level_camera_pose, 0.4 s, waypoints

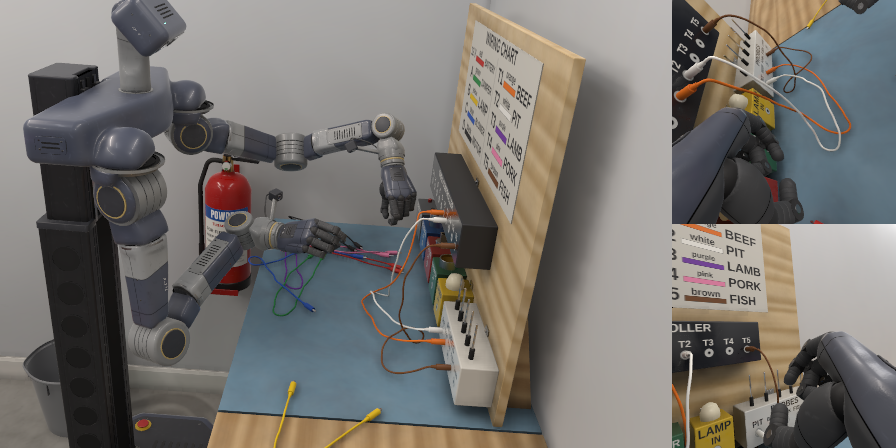R 56 592 1195, 93 36 0, 26 -68 -68, 11, tips 18 28 107, 18 66 108, 6 44 74, -10 41 66, -22 39 60. L 172 622 1398, 0 100 -1, -25 1 97, 10, tips 18 -30 107, 17 -65 108, 6 -43 74, -10 -40 66, -22 -39 60. Base. Camera 786, 3 41 91, 100 -7 0
R514648549593536500526432432011t500500500i500500500m500500500r500500500l500500500 L543656600500600499475501597010t500500500i500500500m500500500r500500500l500500500 B500500500

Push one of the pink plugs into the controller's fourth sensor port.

R514648548593536500526432432011r500500499 L543655599500600500475500597010r500501499 B499535501
